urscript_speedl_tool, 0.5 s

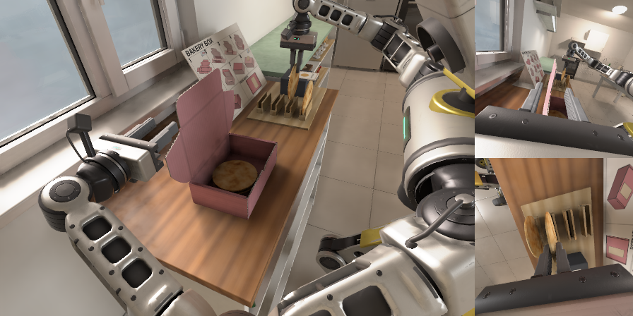R 186 346 920, -2 100 1, -90 -2 43, 10. L -163 263 434, 40 0 92, 92 -2 -40, 43. Base. Camera 525, -3 63 78, 100 5 0

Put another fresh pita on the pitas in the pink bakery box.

speedl(in_tool([0.026, 0.010, -0.010, 0.00, 0.00, 0.00]), a=5) # right
rq_move(240) # right
speedl(in_tool([0.000, 0.000, 0.000, 0.00, 0.00, 0.00]), a=5) # left
rq_move(155) # left
set_base([0.000, 0.000, 0.000])
